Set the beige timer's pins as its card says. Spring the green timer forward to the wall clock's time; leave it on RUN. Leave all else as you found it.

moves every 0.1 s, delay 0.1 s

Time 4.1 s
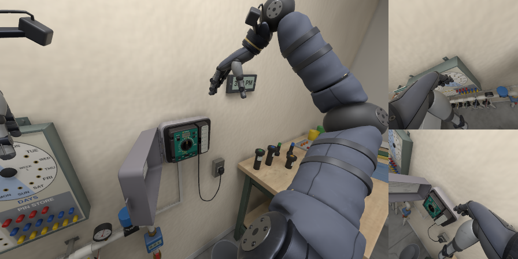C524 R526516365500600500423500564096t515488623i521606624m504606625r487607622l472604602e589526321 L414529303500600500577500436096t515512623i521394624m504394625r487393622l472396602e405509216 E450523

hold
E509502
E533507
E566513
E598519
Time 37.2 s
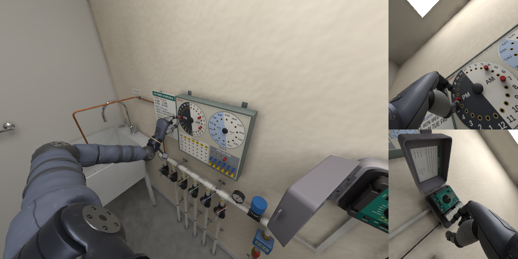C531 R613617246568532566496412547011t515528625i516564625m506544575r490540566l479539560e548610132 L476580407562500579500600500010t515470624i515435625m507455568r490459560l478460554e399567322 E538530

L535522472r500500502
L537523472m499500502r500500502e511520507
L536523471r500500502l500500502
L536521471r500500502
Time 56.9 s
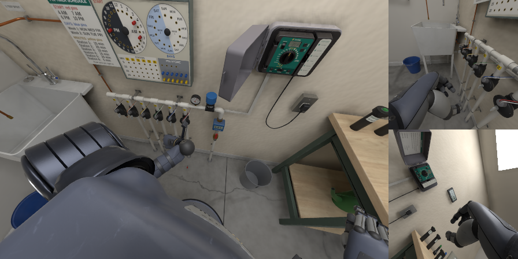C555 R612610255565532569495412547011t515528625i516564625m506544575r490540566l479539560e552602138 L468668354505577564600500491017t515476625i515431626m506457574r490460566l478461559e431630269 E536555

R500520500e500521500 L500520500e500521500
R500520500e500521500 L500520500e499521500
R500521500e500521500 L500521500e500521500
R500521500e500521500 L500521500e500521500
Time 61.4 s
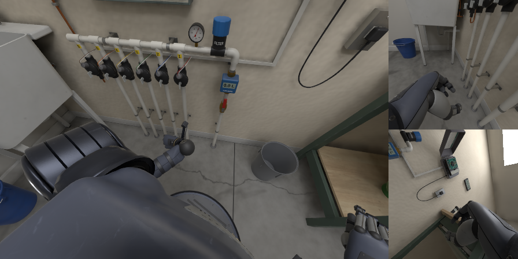C555 R612608255565532569494412546011t515528625i516564625m506544575r490540566l479539560e552601138 L468667354505577564600500491017t515476625i515431626m506457574r490460566l478461559e431629269 E536555

R500518500e500519500 L500518500e500519500
R500523500e501521500 L500522500e500521499
R500527500e502521500 L500526500e501521499
R500525500e501521500 L500525500e501521499
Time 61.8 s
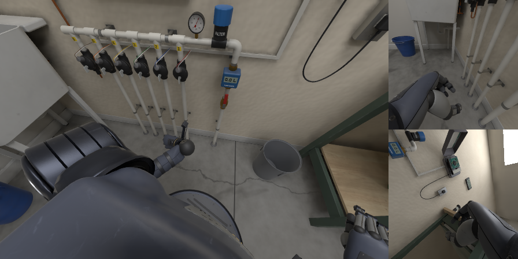C555 R612610255565532569495412547011t515528625i516564625m506544575r490540566l479539560e552601138 L468668354505577564600500491017t515476625i515431626m506457574r490460566l478461559e431629269 E536555

R500521500e500521500 L500522500e500521500
R500519500e500521500 L500520500e500521500
R500520500e500521500 L500520500e500521500
R500521500e500521500 L500521500e500521500
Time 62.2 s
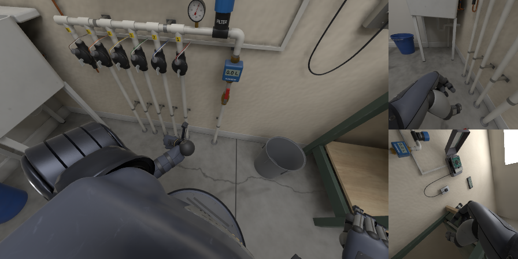C555 R612610255565532569494412546011t515528625i516564625m506544575r490540566l479539560e552601138 L468668354505577564600500491017t515476625i515431626m506457574r490460566l478461559e431629269 E536555

R500522500e500521500 L500521500e500521500
R500522500e500521500 L500522500e500521500
R500520500e500521500 L500520500e500521500
R500520500e500521500 L500520500e500521500
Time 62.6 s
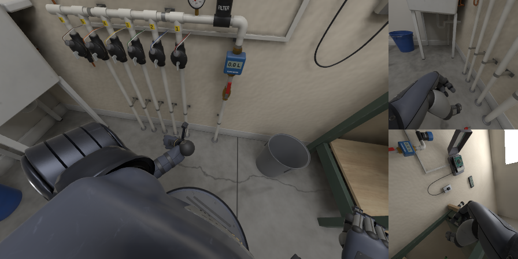C555 R612610255565532569494412546011t515528625i516564625m506544575r490540566l479539560e552601138 L468668354505577564600500491017t515476625i515431626m506457574r490460566l478461559e431629269 E536555

R500521500e500521500 L500521500e500521500
R500521500e500521500 L500521500e500521500
R500520500e500521500 L500520500e500521500
R500520500e500521500 L500520500e500521500
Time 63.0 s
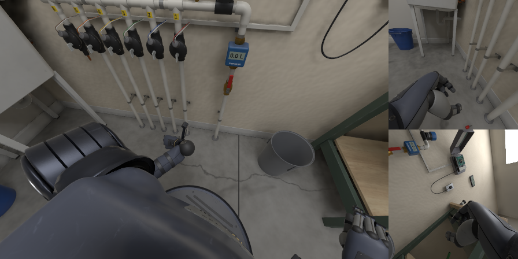C555 R612610255565532569494412546011t515528625i516564625m506544575r490540566l479539560e552600138 L468668354505577564600500491017t515476625i515431626m506457574r490460566l478461559e431627269 E536555

R500521500e500521500 L500521500e499521500
R500521500e500521500 L500521500e500521500
R500521500e500521500 L500521500e500521500
R500521500e500521500 L500521500e500521500
